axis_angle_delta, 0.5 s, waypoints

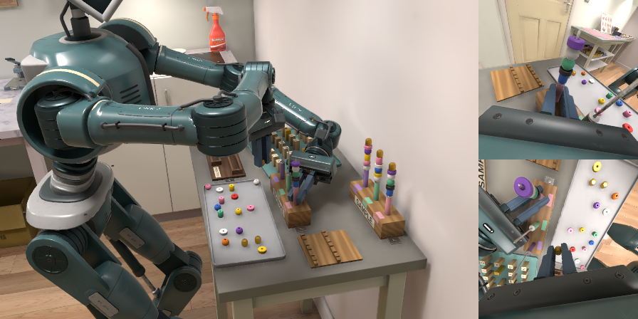R 408 -24 930, 0 0 -100, -75 -66 0, 13. L 485 -88 865, -44 -83 -34, -88 47 0, 11. Base. Camera 423 -1051 1478, -6 88 -47, 100 4 -6

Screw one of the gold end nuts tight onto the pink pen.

right position: 5.5 -5.0 5.2; rotation: -0.01 0.01 1.00 19.0; gripper: 0.7
left position: 0.0 0.0 0.0; gripper: 0.0
base: 0.0 0.0 0.0
